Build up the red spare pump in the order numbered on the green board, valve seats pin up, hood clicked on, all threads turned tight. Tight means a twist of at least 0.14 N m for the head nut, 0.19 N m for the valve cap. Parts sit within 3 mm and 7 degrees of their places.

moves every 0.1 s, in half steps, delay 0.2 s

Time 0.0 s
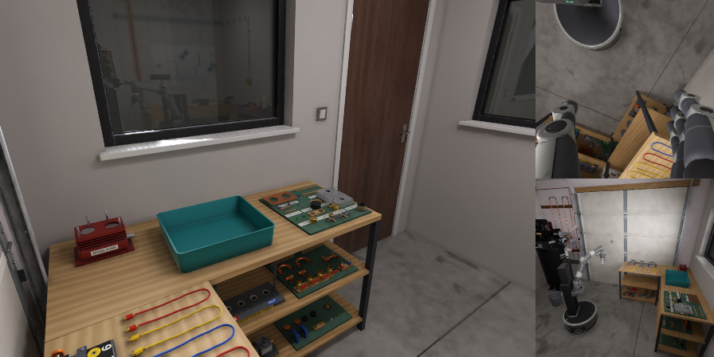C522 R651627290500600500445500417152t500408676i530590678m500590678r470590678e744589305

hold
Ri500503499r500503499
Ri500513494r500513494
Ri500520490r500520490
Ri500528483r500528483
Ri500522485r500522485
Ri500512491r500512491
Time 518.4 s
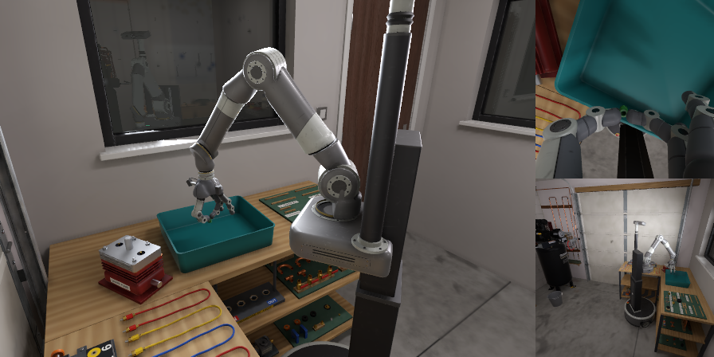C522 R441651514501600500556499583006t500482658i530600673m500512660r470600673e498511475

R418492428501506501500
R418492428499506501500
R419492427499506501500
R419494427499508501500
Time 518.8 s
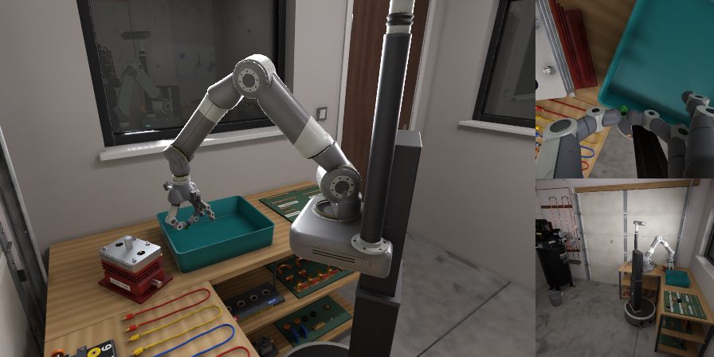C522 R422649498501600501561499579006t500482658i530600673m500512660r470600673e491516467

R421494429499508501500
R427492433501506501500
R436494439501506501500
R449494452
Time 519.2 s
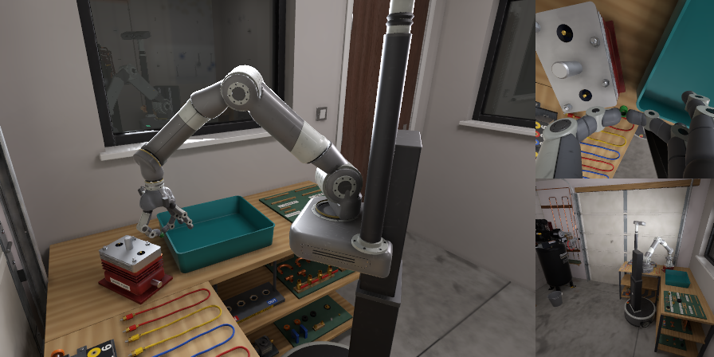C522 R404647481501600500565500576006t500482658i530600673m500512660r470600673e483523459

R464496468499502501500
R481498485
hold
hold
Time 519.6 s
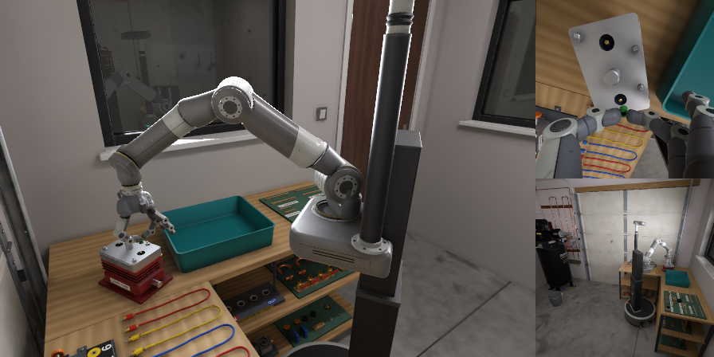C522 R392646470501600500568499574006t500482658i530600673m500512660r470600673e478530454

hold
R501518501
R500536500
R500536500
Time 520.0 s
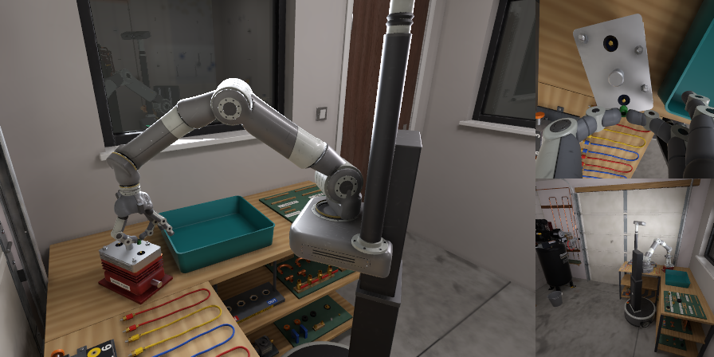C522 R392646470500600500568500574006t500482658i530600673m500512660r470600673e477531454

R501526501
R501516501
R500512500
R500508500
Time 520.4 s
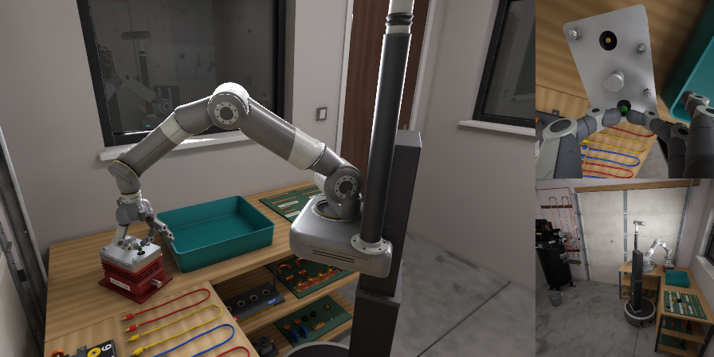C522 R392653470500600500568500574006t500482658i530600673m500512660r470600673e475534454

hold
hold
hold
hold
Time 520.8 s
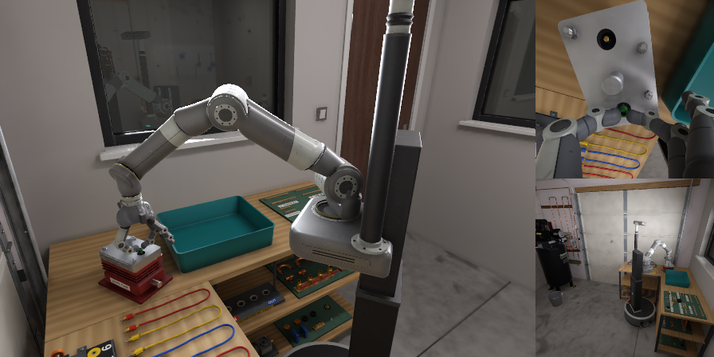C522 R392655470500600500568500574006t500482658i530600673m500512660r470600673e475534454

hold
hold
R501498499
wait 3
R500506500
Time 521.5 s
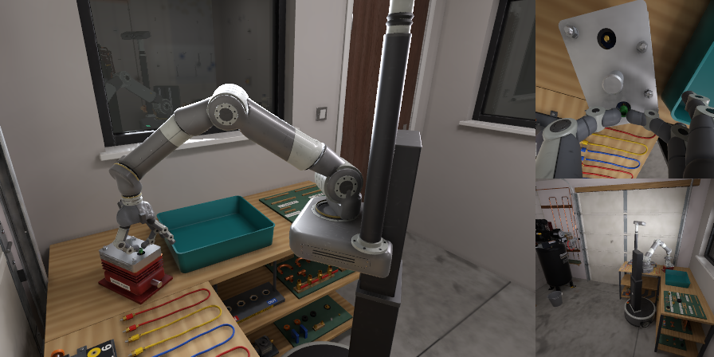C522 R392655470500600500568500574006t500482658i530600673m500512660r470600673e475534454

R500512500t500504498m500496499
R500514500
R500512500t500503498m500497499
R500506500t500500499m500499499
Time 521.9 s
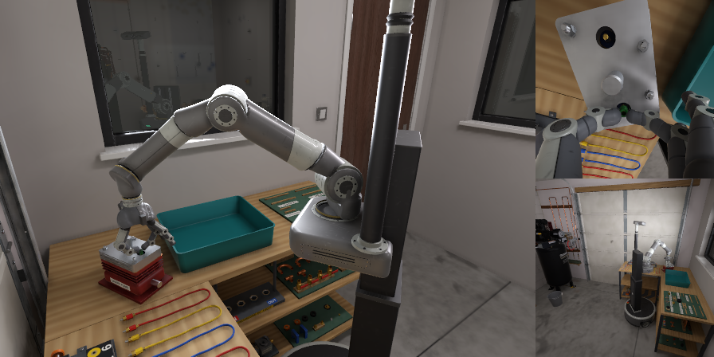C522 R392657470500600500568500574006t500483658i530600673m500513660r470600673e474535454

R500502500t500499500m500500499
Rt500497500m500502499
Rt500496500m500504499
Rt500497500i500508496m500505500r500508496
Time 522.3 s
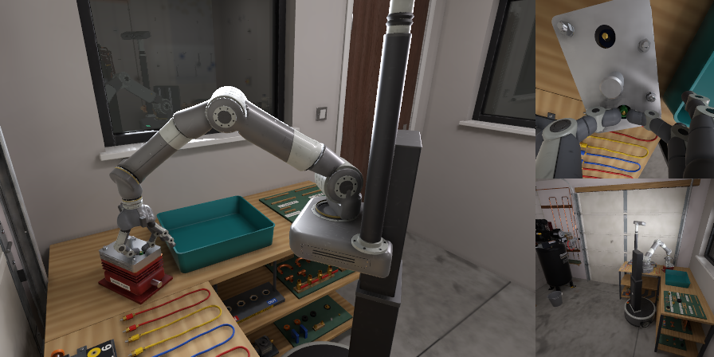C522 R392658470500600500568500574007t500482657i530600673m500513660r470600673e474536454

Ri500515491r500514491
Ri500518488r500516490
R503496503i500515489r500514490
R517482517500498500500t500500501i500510492r500510492
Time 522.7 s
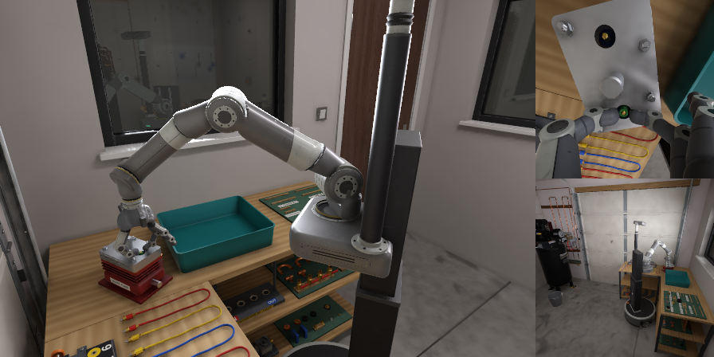C522 R392658470500600500568500574015t500479657i530610668m500517660r470610668e474536454

R535470533500494500500t500498501i500506495m500502501r500507494
R556474552500490500500m500502500r500505496
R573486567500488500500t500499500i500502498
R579496574500488500500
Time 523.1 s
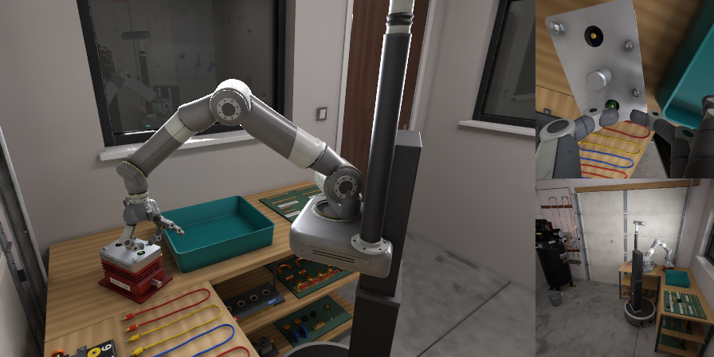C522 R397654475500600500565500576016t500479658i530623658m500518660r470622659e477531456

R581500573500488500500
R581502570500486497500
R581504570500486497500
R579506571500488500500
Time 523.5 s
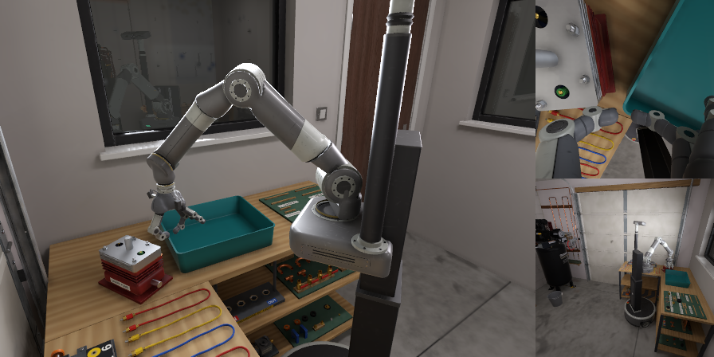C522 R415653491499600500557501582018t500478658i530624657m500520660r470625657e485521464

R581506570500488500500
R582506572501488499500
R581506570501488499500
R582506569500488497500
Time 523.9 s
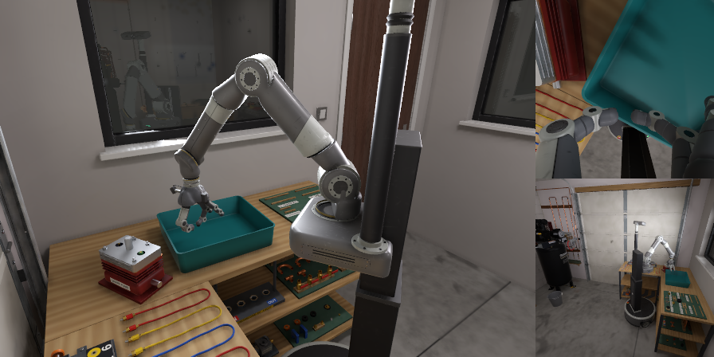C522 R435654509499600500548500588018t500478658i530624657m500520660r470625657e495513475

R582506569500488497500
R582506569500488500500
R584506567500486500500e537486548
R584506567501486499500e535490546
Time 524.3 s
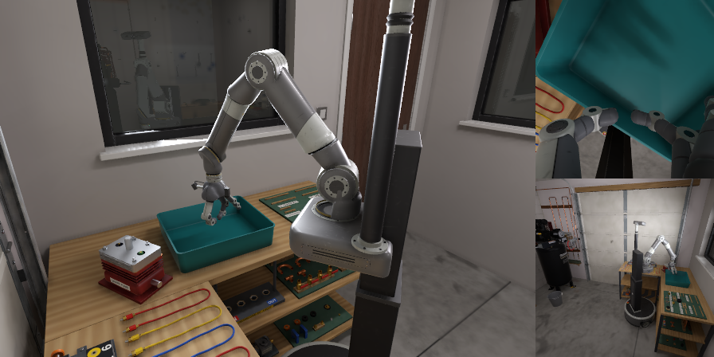C522 R451656522500600500540500592018t500478658i530624657m500520660r470625657e500511482

R584506567501488499500
R584506567500488500500
R585506566500488500500
R585506566500488500500
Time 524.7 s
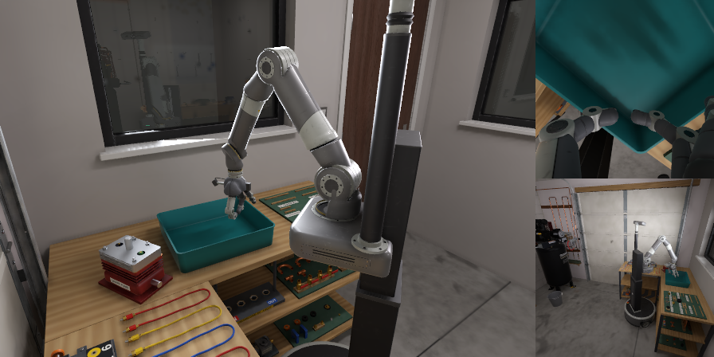C522 R470657538500600500530500595018t500478658i530624657m500520660r470625657e508509492

R584506565501488499500
R585506563501488499500
R585506563499488499500
R584510565500488500500
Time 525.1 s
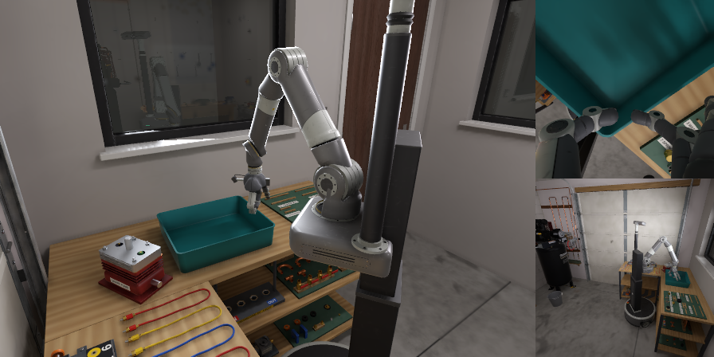C522 R489658553499600500520500598018t500478658i530624657m500520660r470625657e516508502

R585516563501486499500
R585520563501486499500
R584526562500488500500
R583528560500488500500
